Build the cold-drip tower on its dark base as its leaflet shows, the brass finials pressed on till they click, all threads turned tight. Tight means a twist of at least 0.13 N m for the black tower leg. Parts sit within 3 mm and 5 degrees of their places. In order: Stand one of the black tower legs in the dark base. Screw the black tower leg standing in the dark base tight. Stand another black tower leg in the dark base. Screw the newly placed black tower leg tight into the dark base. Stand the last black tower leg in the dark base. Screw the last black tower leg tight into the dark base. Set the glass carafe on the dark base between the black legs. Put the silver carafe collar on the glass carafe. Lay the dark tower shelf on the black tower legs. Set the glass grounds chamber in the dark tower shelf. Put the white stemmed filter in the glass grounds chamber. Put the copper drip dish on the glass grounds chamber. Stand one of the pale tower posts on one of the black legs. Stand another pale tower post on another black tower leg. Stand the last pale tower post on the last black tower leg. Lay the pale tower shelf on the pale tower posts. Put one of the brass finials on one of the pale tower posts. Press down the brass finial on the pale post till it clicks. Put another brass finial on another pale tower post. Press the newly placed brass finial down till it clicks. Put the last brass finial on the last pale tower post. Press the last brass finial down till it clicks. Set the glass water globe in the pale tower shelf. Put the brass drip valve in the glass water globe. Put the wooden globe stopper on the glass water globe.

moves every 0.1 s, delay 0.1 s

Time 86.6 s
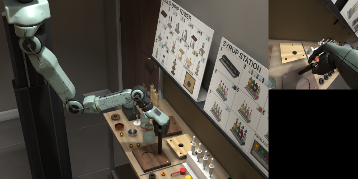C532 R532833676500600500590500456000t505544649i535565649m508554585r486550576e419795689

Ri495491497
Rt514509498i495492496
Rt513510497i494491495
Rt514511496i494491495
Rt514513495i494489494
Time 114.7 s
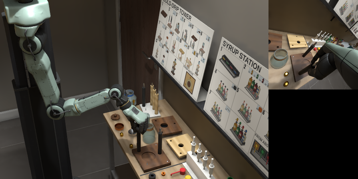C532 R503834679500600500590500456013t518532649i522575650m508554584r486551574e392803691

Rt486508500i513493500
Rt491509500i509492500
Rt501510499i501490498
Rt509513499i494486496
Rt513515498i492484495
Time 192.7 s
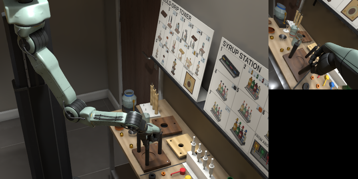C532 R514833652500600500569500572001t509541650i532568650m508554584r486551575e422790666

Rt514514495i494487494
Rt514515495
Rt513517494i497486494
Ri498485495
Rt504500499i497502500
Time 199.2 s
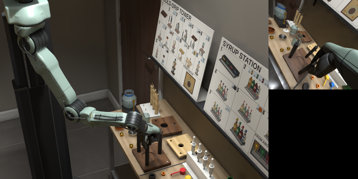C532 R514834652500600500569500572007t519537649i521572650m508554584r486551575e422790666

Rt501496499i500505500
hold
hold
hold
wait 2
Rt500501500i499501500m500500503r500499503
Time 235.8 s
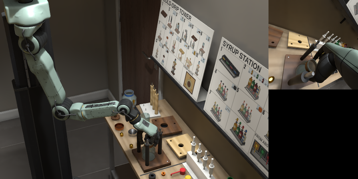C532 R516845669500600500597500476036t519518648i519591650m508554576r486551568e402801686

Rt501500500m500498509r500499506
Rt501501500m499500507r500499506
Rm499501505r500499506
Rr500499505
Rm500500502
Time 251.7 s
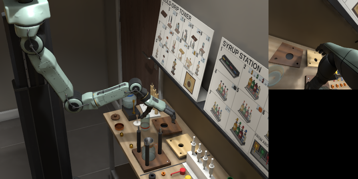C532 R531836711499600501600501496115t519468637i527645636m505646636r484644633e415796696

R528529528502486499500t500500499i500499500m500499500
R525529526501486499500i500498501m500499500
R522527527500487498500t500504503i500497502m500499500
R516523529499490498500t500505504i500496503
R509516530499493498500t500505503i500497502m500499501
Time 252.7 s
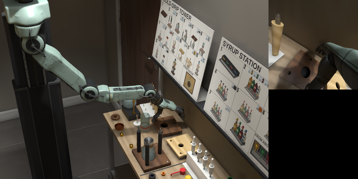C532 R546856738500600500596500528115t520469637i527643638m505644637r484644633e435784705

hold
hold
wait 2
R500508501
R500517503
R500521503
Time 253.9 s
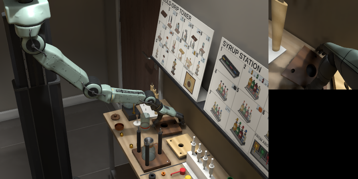C532 R546868738500600500596500527115t520469637i527643637m505644638r484644633e440780707

hold
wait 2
Rt500502501i500497502m500498502r500500501
Rt500505503i500494504m500495504r500496503
Rr500496504
Ri500495504m500495504r500495504
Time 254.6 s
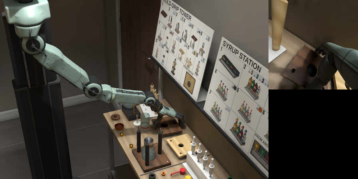C532 R546869739500600500596499527115t519471638i527641639m505642639r484643634e440780707

Rt500498499i500496503m500495503r500496503
Rt500496498i500495504m500495504r500494504
Ri500494504m500495504r499495503
Ri500494503m500495503r499495503
Ri500498500m500494503r500495503
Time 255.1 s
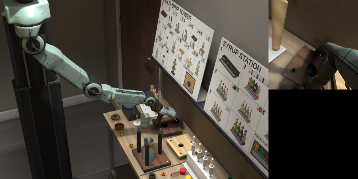C532 R546869739500600500596499527115t519470638i527634645m505635645r484635640e440780707

Rm500494503r500496503
Rm500495503r500496503
Rt500501500m500499500r500495503
Rt500507503i500497501m500498499
Rt500513506i500493503m500496500r500497501
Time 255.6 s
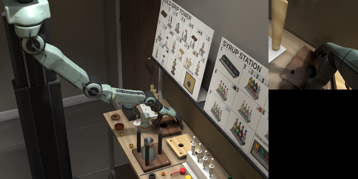C532 R546869739501600500596499527115t520469637i527632645m505629649r484629645e440780707

Rt500516506i500490503m500494500r500495501
Rm500492501r500494501
Rt498514504i500489504m501489502r501493502
Rt495512503i500488504
Rr501493502
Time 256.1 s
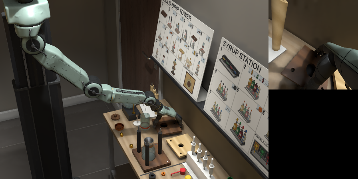C532 R546869738500600500596500528115t523475641i527631645m505630648r483630644e440780707

R500499500t494511503r501492502
R500492500
R500484499
R503476496
R505471490499499500500
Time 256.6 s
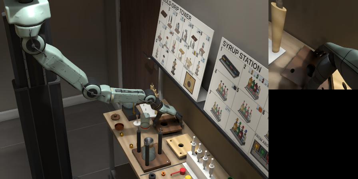C532 R546864738500600500596500527115t521474641i527630646m505630648r484629645e438781706

R506464483t494511503
R506458477
R500455474
R492455473500499500500
R485457472500498500500
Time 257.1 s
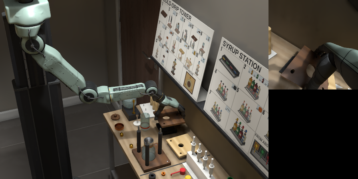C532 R548843727501600500596499528115t519474641i527630646m505629648r484629645e435785701

R480461471
R476465468500498502500t496510502i500490503m501489502
R473469466
R472474463500498501500
R471478461500498501500
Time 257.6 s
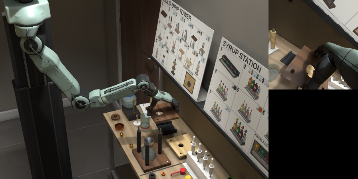C532 R535823710501600500595499531115t519474640i528630646m505629649r484629645e426791694

R472484457500498501500
R476489454500498501500
R480495452500497502500
R485499452
R491503457500498501500
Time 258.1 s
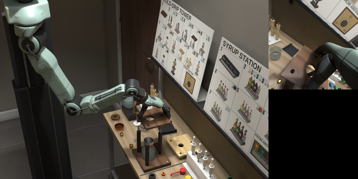C532 R522816685501600500593499536115t519474640i528630646m505629649r484629645e418795684

R495506465
R498508476499499501500
R500508487
R501504495
R500501498
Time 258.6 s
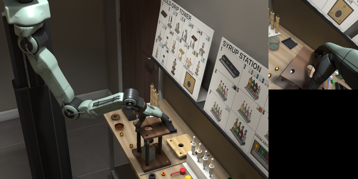C532 R520820671500600500593500538115t519474640i528630646m505629649r484629645e417795678

hold
Rt497509502i499490503m500488502r501491502
hold
hold
hold
R501502502501500500500
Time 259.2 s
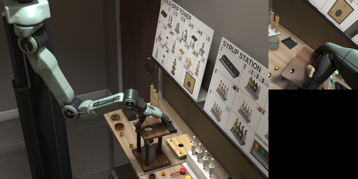C532 R520820670500600500593500538115t521474640i527630646m505629649r484629645e417795678

R502504503502501500500
R501506502502501500500
R500507501
R500507500
R500507500
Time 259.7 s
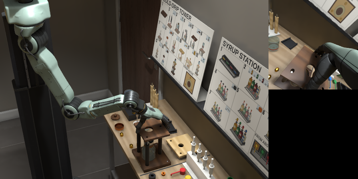C532 R521823671500600502593499537115t521474640i527630646m505629649r484629645e417795678

R499508500
R499509501
R500509500
R500509500
R500508500
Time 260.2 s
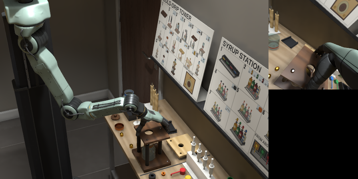C532 R521828671500600502593499537115t521474640i527630646m505629649r484629645e416795679

R500507500
R499504500
hold
hold
Rt495509502m501488502
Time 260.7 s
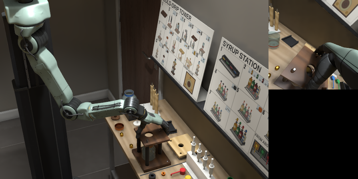C532 R521831671500600502593499537115t521474640i527630646m505629649r484629645e415796679

hold
R500500500
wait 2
Rt501507503i500492503m501491502r500493502
Rt497502501i500497501m500497501r500498501
Rt500500499i500501500m500501500r500501500
Rt500500499i500501499m500501499r500501499
Rt500500499i500501499m500501499r500501499
Rt502499499i500501499m500501499r500501499
Rt499497498i500503498m500503498r500503498
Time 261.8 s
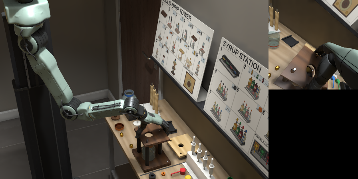C532 R521831671500600502593499537115t521472639i527632645m505631648r484631644e415796679

Rt498493496i500508495m500507494r500508495
Rt497492496i500510493m500510492r500513490
Rt499496497m500510492r500510492
Rt500501500r500506495
Rt500504502r500502498
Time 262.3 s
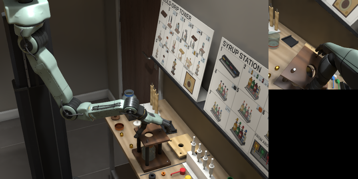C532 R521831671500600502593499537115t519464634i528642638m505642639r484643634e415796679

hold
Rt500502501
hold
hold
hold
R500492500
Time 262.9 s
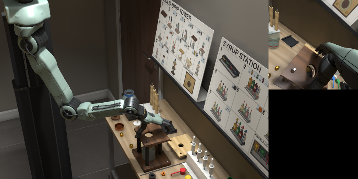C532 R521831671500600502593499537115t520469637i528643637m505644638r484644633e415796679

R500484500
R500477500
R500474500
R499479500
R499487500
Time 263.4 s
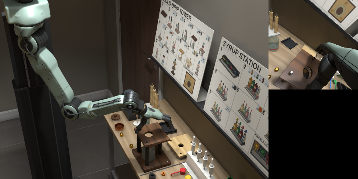C532 R521823671501600502593499537115t520469637i528643637m505644638r484644633e417795678

R500493500
hold
hold
hold
Ri499500500m500498500
Rt500504503i497496504m500482503r500489504
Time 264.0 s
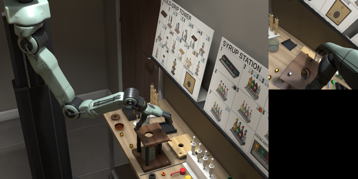C532 R520818671500600502593499537115t520469637i528643637m505644638r484644633e418794678

Rt501509507i494489508m500437493r500449504
Rt500515509i494480511m502419469r501413477
Rt500515508i495485508m503433454r502420449
Rt501510505r501455448
Rt500505502r501488471
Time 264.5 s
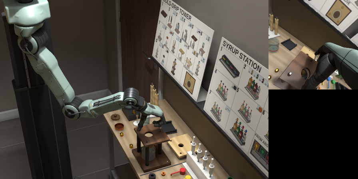C532 R520818671500600502593499537089t520484646i520626648m507558604r485553602e418794678

Rm500498492r502498489
Rm500498494r501500493
hold
hold
hold
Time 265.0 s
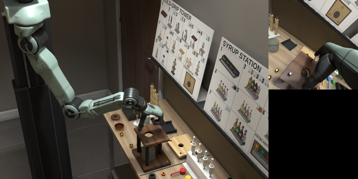C532 R520818671500600502593499537082t520487647i520623649m508552590r487549580e418794678

R499496508t500507502i500497501
R499493519t500510501i500494501
R497492531t500513501i500491501
R495494541499500500500t500512500i500490500
R494501547t500510500i500490500
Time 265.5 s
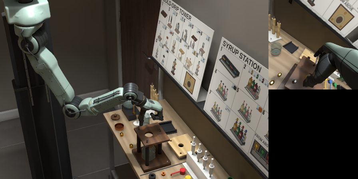C532 R520815682500600502593499537066t520498649i520614651m508552590r487549579e418795681

R494510549499500500500t500510500i500490500
R494518547t500505500i500492500
R494523545500499500500t500504500i500497500
R494525545t500503500i500498500
R494524545t500504500i500497500m500500499
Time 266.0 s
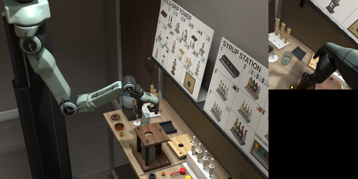C532 R516824708500600500593500537049t520509649i520603650m508552590r487549579e411798691

R494524544500500499500t499500500i500501500m500501500
R494523542t500501500i500500499
R495520537t500508500i500493500m500500498r500500498
R496516529t500501500i500501500m500499500r500500501
R497512520t500499500i500501500r500500501
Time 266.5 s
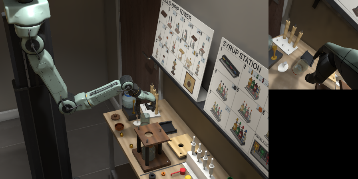C532 R513836730500600499593500537042t520515649i520598650m508553589r487549579e406800697

R498509512m500500501
R499505505
hold
hold
hold
hold
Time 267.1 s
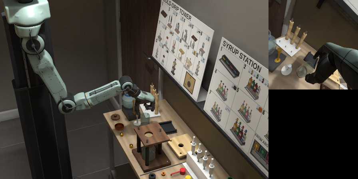C532 R513839735501600500593499537046t520512649i520602650m508552589r487549580e404800699

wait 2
R501506500
R501513500
R500517500
R500518500
R500515500
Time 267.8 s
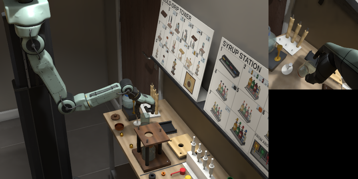C532 R513845735500600500593500537046t520511649i520602650m508552589r487549580e404800699

R500511500
R500505500
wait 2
Rt500502500i500498500
Rt500505500i500495500
hold
